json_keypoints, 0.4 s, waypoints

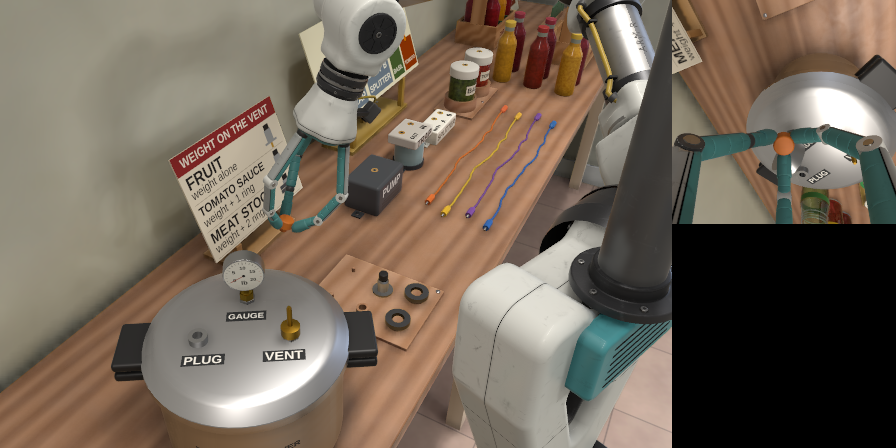R 423 43 314, 16 32 -93, -89 45 0, 16, tips 0 -15 198, 12 7 198, -13 8 198. Camera -148 408 822, 62 -49 -61, -62 -78 0
{"arm": {"points": [403.2, 4.7, 425.6, 439.0, 35.1, 313.7, 406.4, 51.4, 313.6], "thumb": [0.0, -14.6, 197.9], "index": [12.4, 7.0, 198.4], "middle": [-12.9, 7.7, 197.9]}}

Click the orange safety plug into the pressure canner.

{"arm": {"points": [394.3, 159.4, 438.1, 412.9, 173.5, 319.9, 393.4, 183.3, 320.0], "thumb": [0.0, -4.3, 194.8], "index": [-1.1, -1.0, 192.7], "middle": [0.3, 0.5, 192.4]}}
